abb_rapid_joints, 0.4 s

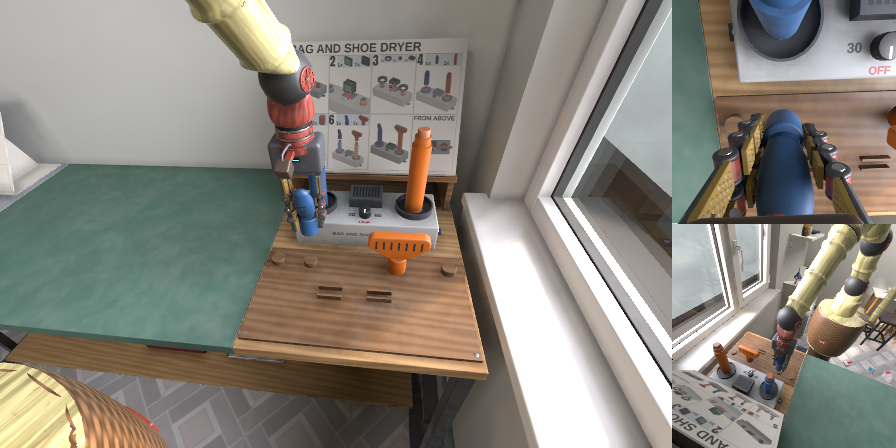R joints 7 21 35 86 -1 38 -24, 609 -76 96, 0 -1 -100, 31 -95 1, 38. Torso joints 271. Base. Camera 182 -359 517, 67 34 -66, 42 -91 -5
MoveAbsJ [7.3,20.9,34.6,86.0,-0.9,37.9,-24.5], vmax, fine, tool0;
g_MoveTo 37.7;
Set_torso [271.2];
Set_base [0.0,0.0,0.0];

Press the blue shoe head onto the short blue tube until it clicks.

MoveAbsJ [5.4,21.0,27.9,80.0,-0.7,50.8,-23.0], vmax, fine, tool0;
g_MoveTo 27.9;
Set_base [0.2,0.0,0.0];
